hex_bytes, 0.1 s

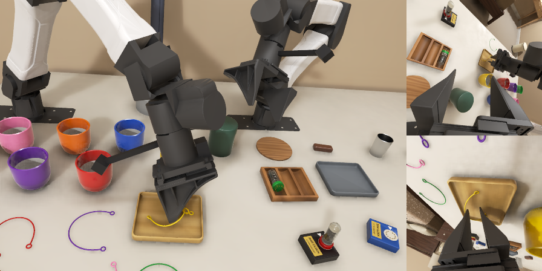R -3 428 352, 36 89 -29, -11 35 93, 23. L 160 294 513, -24 68 -69, -84 -51 -21, 75. Camera 455, 7 59 81, 99 -13 0

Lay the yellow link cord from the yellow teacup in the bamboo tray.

8007F77827EC8147FF76E800800800800800800000
